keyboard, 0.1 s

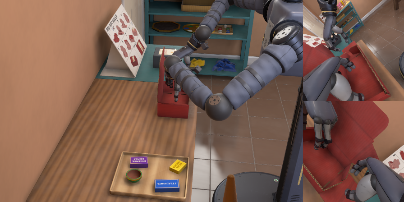R 136 864 1721, -4 100 -2, -98 -4 -18, 45, tips 15 17 124, 24 76 125, 7 77 125, -10 40 66, -21 39 60. L 115 873 1531, 0 100 1, -13 1 -99, 71, tips 15 -4 125, 24 -90 125, 6 -89 125, -10 -40 66, -21 -39 59. Base. Camera 1763, 0 51 86, 100 0 0

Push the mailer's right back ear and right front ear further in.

R> a1 w1 e2 j1 L> f17 w1 x1
